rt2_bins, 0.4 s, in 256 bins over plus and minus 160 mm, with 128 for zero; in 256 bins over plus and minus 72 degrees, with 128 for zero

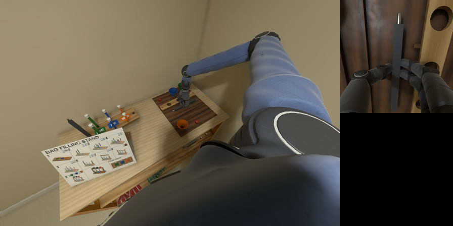R 671 -538 31, -3 0 -100, 100 0 -3, 15, tips 0 -19 176, 15 18 178, -15 18 178. Base. Head -31 53. Camera 120 -49 868, 51 -31 -80, -52 -85 0

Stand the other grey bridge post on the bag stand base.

0 129 128 132 128 128 128 255 128 131 127 128 126 127 128 126 127 128 128 128 128 128
